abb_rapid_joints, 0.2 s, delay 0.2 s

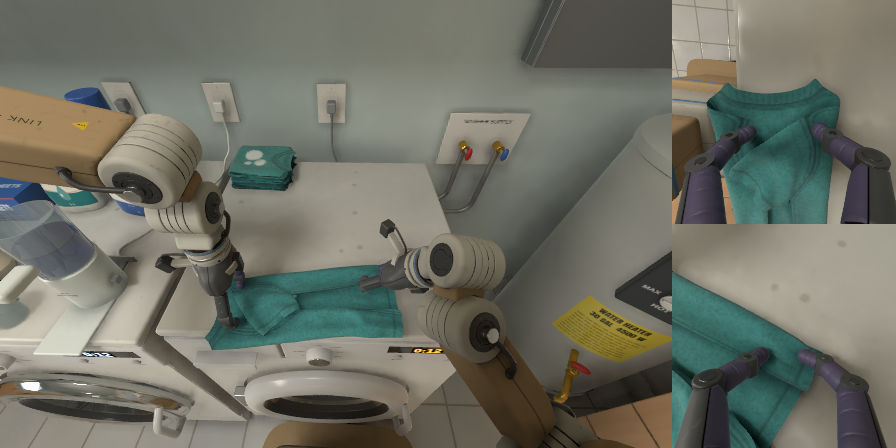R joints 20 -1 -40 119 41 -101 57, 415 -59 18, 46 35 -82, 60 -80 0, 30, tips 0 -24 146, 0 23 147. L joints 110 26 -114 118 -68 7 9, 340 200 19, 0 0 -100, 99 16 0, 59, tips 0 38 146, 0 -38 147. Torso joints 458. Base. Head 3 46. Camera 105 5 478, 69 4 -72, 5 -100 0
T_ROB_R: MoveAbsJ [19.9,-1.4,-40.4,119.2,41.1,-101.1,57.3], vmax, fine, tool0;
T_ROB_R: g_MoveTo 30.3;
T_ROB_R: Set_thumb [0.0,-24.2,146.1];
T_ROB_R: Set_index [0.0,22.7,146.6];
T_ROB_L: MoveAbsJ [109.8,26.0,-114.0,117.6,-68.4,6.9,8.5], vmax, fine, tool0;
T_ROB_L: g_MoveTo 59.0;
T_ROB_L: Set_thumb [0.0,38.0,146.0];
T_ROB_L: Set_index [0.0,-37.6,146.6];
Set_torso [457.7];
Set_base [0.0,0.0,0.0];
Set_head [2.9,45.8];

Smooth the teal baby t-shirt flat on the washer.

T_ROB_R: MoveAbsJ [20.8,-3.3,-37.4,117.6,40.2,-105.1,51.8], vmax, fine, tool0;
T_ROB_R: g_MoveTo 31.2;
T_ROB_R: Set_thumb [0.0,-22.1,146.1];
T_ROB_R: Set_index [0.0,25.6,146.7];
T_ROB_L: MoveAbsJ [109.7,26.0,-114.1,117.7,-68.3,6.7,8.7], vmax, fine, tool0;
T_ROB_L: g_MoveTo 59.5;
T_ROB_L: Set_thumb [0.0,37.7,146.0];
T_ROB_L: Set_index [0.0,-38.8,146.7];
Set_base [0.1,-0.2,0.0];
